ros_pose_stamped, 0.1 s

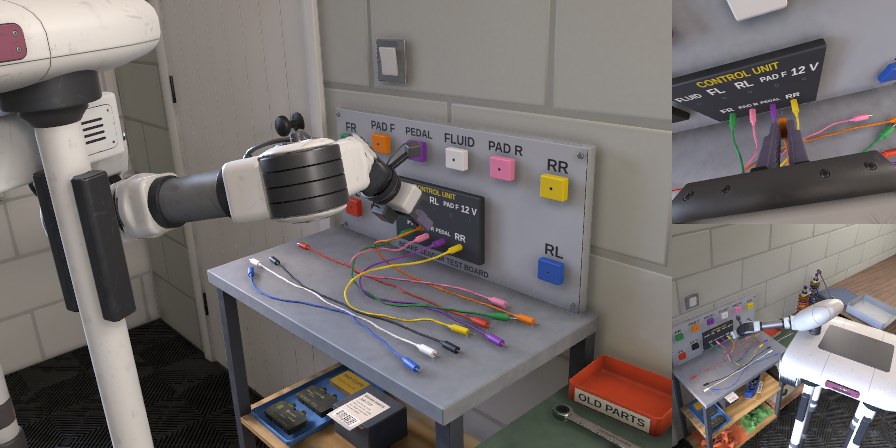R 748 -277 129, 66 -25 -71, -35 -94 0, 11. Camera -344 -784 572, 79 51 -34, 52 -85 -7
pose: {position: {x: 0.7481, y: -0.2767, z: 0.1288}, orientation: {x: 0.909, y: -0.166, z: 0.375, w: 0.068}}
gripper: {position: 0.0108}

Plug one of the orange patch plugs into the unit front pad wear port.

pose: {position: {x: 0.7523, y: -0.2783, z: 0.1288}, orientation: {x: 0.909, y: -0.166, z: 0.376, w: 0.067}}
gripper: {position: 0.0000}
